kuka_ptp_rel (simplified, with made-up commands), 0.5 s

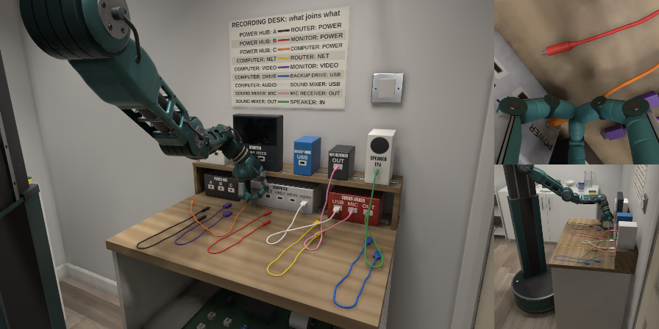R joints -65 46 41 -44 -72 -94, 399 492 35, 11 12 -99, -98 19 -8, 1, tips 0 -10 137, 5 3 133, -9 5 137. Torso joints 681. Base. Camera 213 -501 430, 17 95 -26, 98 -18 -2

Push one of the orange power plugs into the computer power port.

PTP_REL {A1 0.00, A2 0.77, A3 -1.31, A4 -0.13, A5 0.38, A6 0.40}
GRIP(0.0)
